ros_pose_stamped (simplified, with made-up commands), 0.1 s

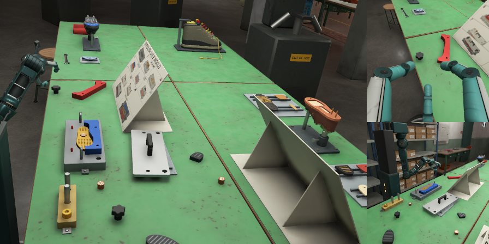R 465 -162 151, 75 -31 -59, -57 -75 -33, 63, tips 0 -40 153, 34 20 153, -34 20 153. Base. Camera -1157 -402 746, 87 -22 -44, -18 -98 11
pose: {position: {x: 0.4655, y: -0.1621, z: 0.1511}, orientation: {x: -0.816, y: 0.356, z: -0.455, w: 0.007}}
gripper: {position: 0.0631}
thumb: {thumb_x: 0.0000, thumb_y: -0.0403, thumb_z: 0.1529}
index: {index_x: 0.0342, index_y: 0.0198, index_z: 0.1528}
middle: {middle_x: -0.0345, middle_y: 0.0199, middle_z: 0.1526}
base: {forward: 0.0000, left: 0.0000, turn_left: 0.000}

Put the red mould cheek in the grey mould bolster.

pose: {position: {x: 0.4654, y: -0.1624, z: 0.1512}, orientation: {x: -0.816, y: 0.356, z: -0.455, w: 0.007}}
gripper: {position: 0.0634}
thumb: {thumb_x: 0.0000, thumb_y: -0.0405, thumb_z: 0.1529}
index: {index_x: 0.0344, index_y: 0.0200, index_z: 0.1529}
middle: {middle_x: -0.0345, middle_y: 0.0201, middle_z: 0.1527}
base: {forward: 0.0556, left: 0.0000, turn_left: 0.000}
